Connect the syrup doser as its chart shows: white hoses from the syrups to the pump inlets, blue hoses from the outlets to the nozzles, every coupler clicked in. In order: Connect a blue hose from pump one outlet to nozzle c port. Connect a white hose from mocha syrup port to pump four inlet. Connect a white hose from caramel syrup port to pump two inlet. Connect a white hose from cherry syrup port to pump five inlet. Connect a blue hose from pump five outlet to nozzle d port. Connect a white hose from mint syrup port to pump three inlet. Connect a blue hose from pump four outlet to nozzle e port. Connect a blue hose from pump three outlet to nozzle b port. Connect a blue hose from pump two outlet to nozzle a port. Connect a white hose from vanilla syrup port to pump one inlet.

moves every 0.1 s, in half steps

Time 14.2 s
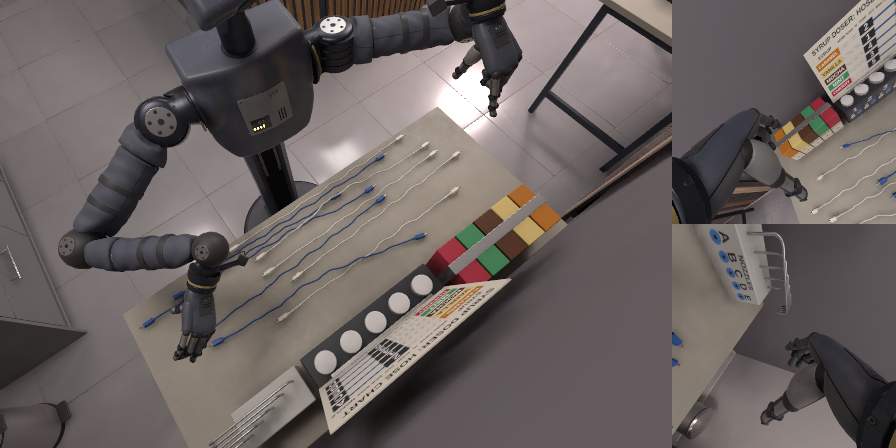C568 R414708264426559466545506411082t515488623i518605624m505564612r487571618l473583609e360688309 L573645373500600500449500586071t515512623i515396624m506456574r490460567l479461560e583658441

Rm502468458r503455448l507443463
Rm501489476l504470455
Rl500494469
Rm500499495l500502489
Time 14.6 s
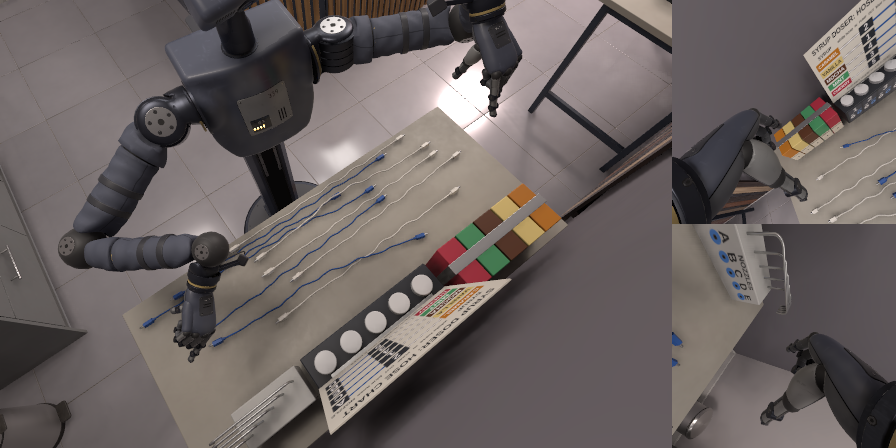C568 R414708264426559466545506411071t515488623i515604624m506543578r490539570l478539562e360688309 L573645373500600500449500586071t515512623i515396624m506456574r490460567l479461560e583658441

Rt500502501i500498501r500501496l501501496 Lt500498501i500502501
R500502500t500510501i500489501 L500508498498504502500t500489501i500511501
R500506500t500512501i500488501 L499520496497508505500t500488501i500512501e496506531
R500516502t500513501i500489500 L498544488498508502500t500487501i500511500e494510544
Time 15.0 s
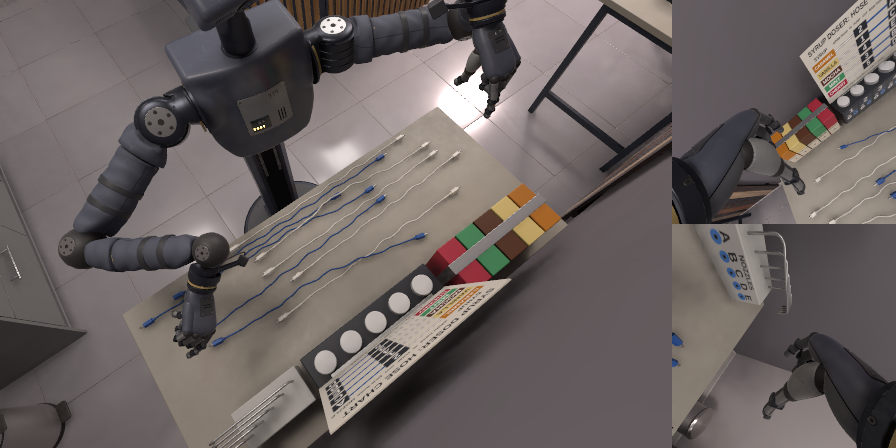C568 R414709264426559466545506411056t515497624i515592626m506543575r490540567l479539560e360689309 L573648372498600499452500588055t515502624i515408626m506456574r490460567l479461560e583658444

R500526502i500490500 L496568478500508498500i500510500
R500534502i500489500 L493588471505508493500i500511500
R500536500t500503498i500489500 L490598467508508486500t500497498i500511500
R500538498t500508499i500489499 L489600465509506482500t500492499i500511499
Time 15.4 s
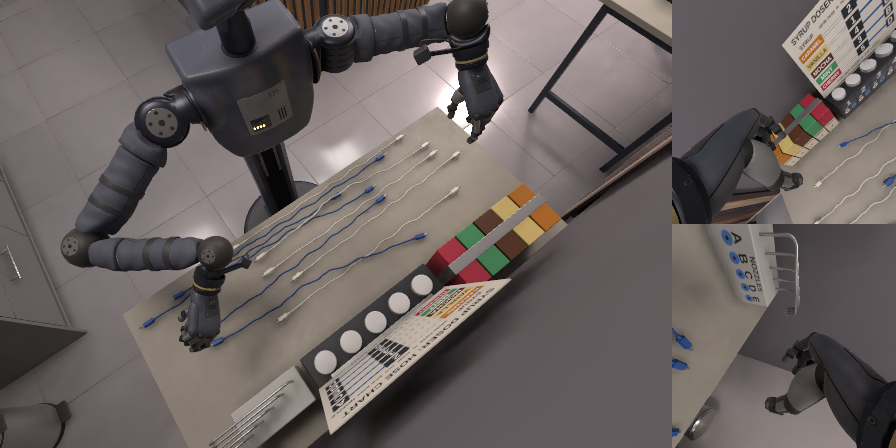C568 R414716264426559466545506411040t515506625i515578626m506543575r490540567l479539560e359691311 L571668366506600503458500591040t515494625i515422626m506456574r490460567l479461560e582663450

R500540498t500510500i500488500 L490602467510504480500t500490500i500512500
R498540502t500511500i500493500 L490602467512504477500t500489500i500507500
R498538502t500511500i500495500 L488602468512504475500t500490500i500505500
R500540500t500510500i500496500 L488600468514504475500t500490500i500504500
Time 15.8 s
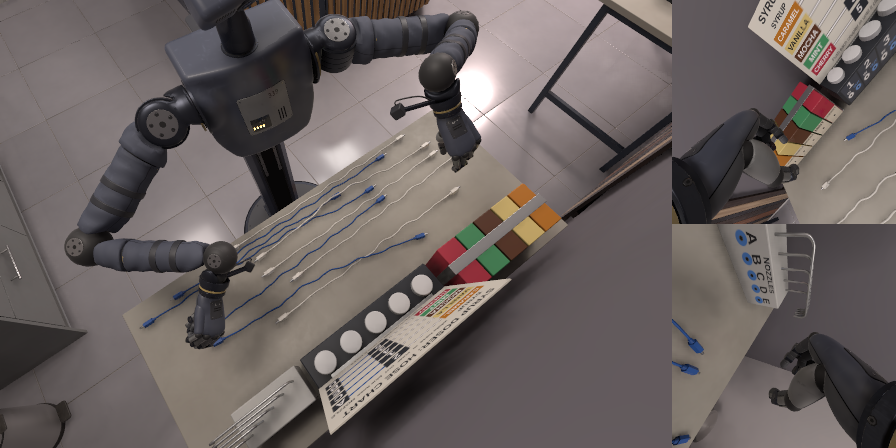C568 R414725265426559466545506411022t515520624i515569625m506543574r490540567l479539560e359693312 L570690360523597512460498592022t515481624i515431626m506457574r490460567l479461560e583669446

R500540500i500499500 L488602468513504473500t500496500i500502500e503532453
R500542502t500506499i501490498m500500499r500500499l500500499 L490602467513504471500t500490498i501514497m500500498r500499498l500500499e503534451
R500542502t500501500i500499500m500501500l500499500 L488602470513506471500t500496500i500501500m500499500r500500499l500501500
R500542502t500505499i500496499 L488604470513504471500t500493499i500506499m500500499r500500499l500500499
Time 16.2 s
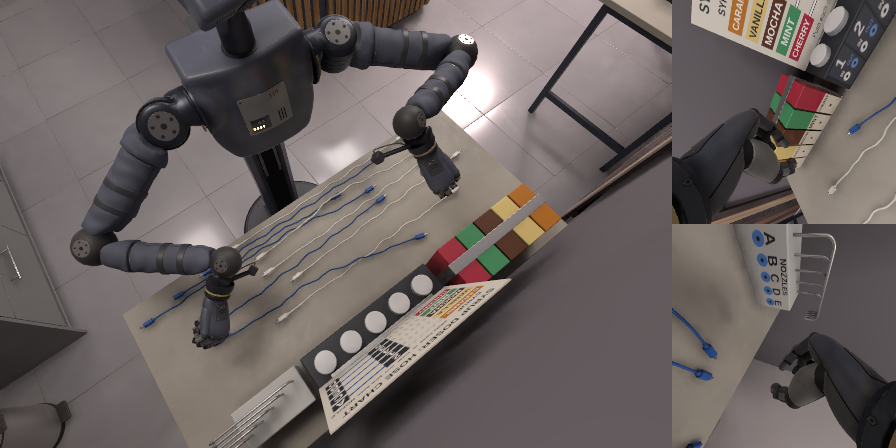C568 R414734265426559466545506411014t515525624i516564625m506544574r490540566l479539559e359697313 L568712353543588520463497593010t515473624i516438625m506456574r490460566l479461559e583677435

R500540500t501515496i501488496m500500498r500500498l500500498 L490604469513504471500t500500501i499494501m500500501r500500501l500500501
R500546500t499500500i499501500m500499500r500500501l500501500 L491604471515504469500
R500546500t499496502i499507502m500500501r500500501l500500501 L491604471515504469500
R498548502t499494502m500500501 L489604472513504469500e474554440
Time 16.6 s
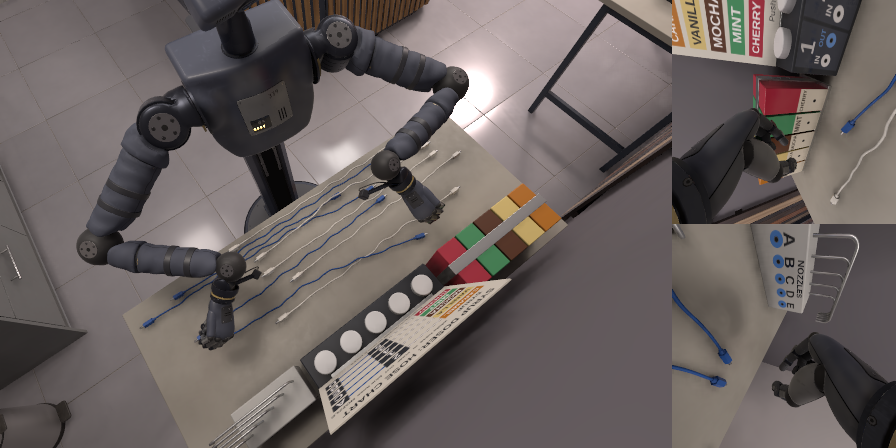C568 R414744265426559466545506411011t515528624i515564625m506544574r490540566l479539560e360700315 L567734347562574527464495593012t515473625i515434625m506456574r490460566l479461560e579690421

R500550502 L489604474513504469500e467560445
R500550500500502500500 L492596477511504473500
R500548500 L495586483508504480500l500500499
R500540502e506510501 L498566488504502487500
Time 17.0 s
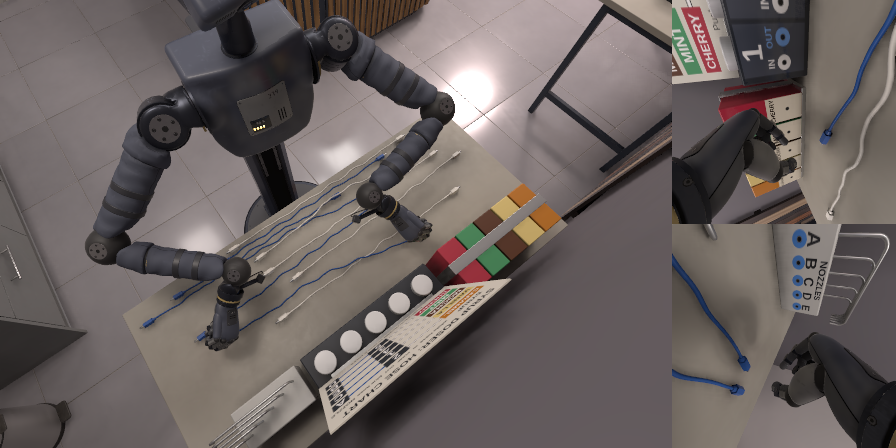C568 R414755265426559467544506411012t515528624i515566626m506544574r490540566l479539560e362704316 L565753342574559531466494594012t515473625i515434625m506456574r490460566l479461560e572701411

R500532502 L499548494501502496500
R500518500 L500526498
hold
hold
hold
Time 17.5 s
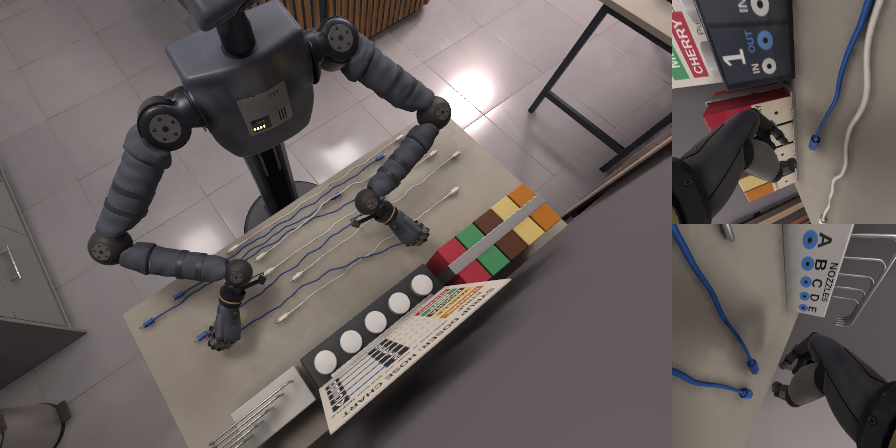C568 R414758265426559467544506411012t515528624i515566626m506544574r490540566l479539560e363705316 L565758342575559531466494594012t515473625i515434625m506456574r490460566l479461559e570704410

R500522500500498500500 L500520500
R500544502 L500542500
R500554502 L500552502
R500550500 L498550500
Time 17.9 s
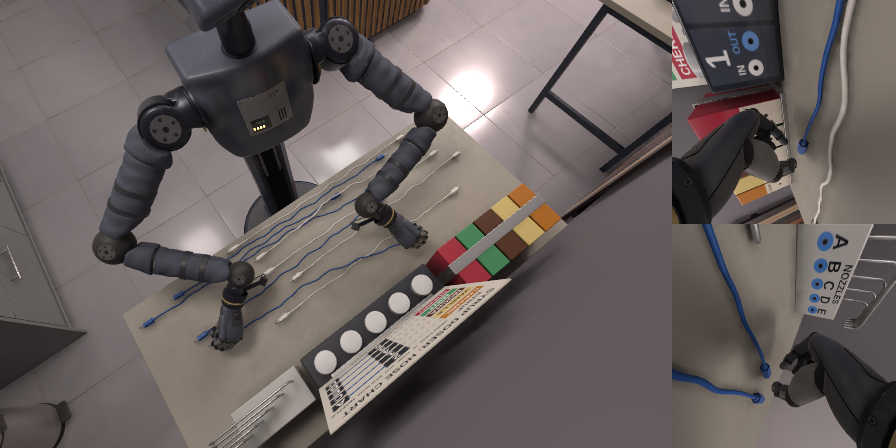C568 R414765265426559467545506411012t515528624i515566626m506544574r490540566l479539560e364708318 L565765342575559531466494594012t515473625i515434625m506456574r490460566l479461559e568707410

R500538502 L498540500e491510494
R500524500 L500526500
R500512500 L500510500
hold
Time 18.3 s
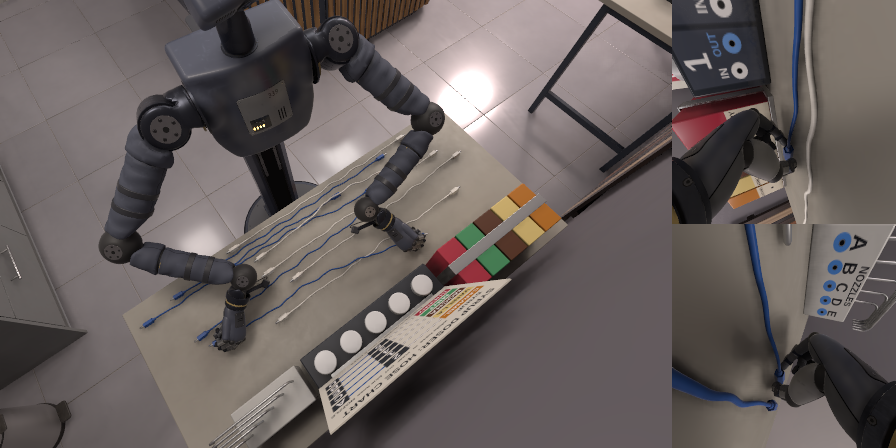C568 R414771265426558466545505411012t515528624i515565625m506544574r490540566l479539560e365711318 L565771342575559530466495594012t515473625i515434625m506456574r490460566l479461559e567709409

Ri500502500
hold
Rt500505500i500496500 Lt500495500i501503500
R500504500 L500504500t500494500i501504500
